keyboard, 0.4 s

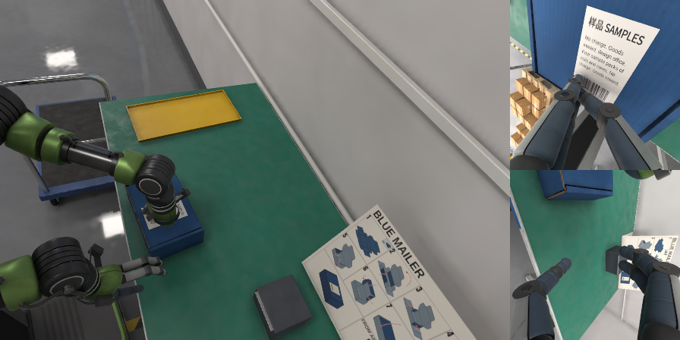R -127 761 273, 68 64 36, 57 -77 30, 69, tips 0 -44 145, 12 43 146, -12 42 147. L -157 825 474, -31 89 33, 61 46 -65, 0, tips 0 -23 141, 12 -27 158, -12 -26 158. Base. Camera 913, 12 76 63, 99 -16 0

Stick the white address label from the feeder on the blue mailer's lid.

L> d16 f1 s29 index 0 2 -1 middle 0 -1 1
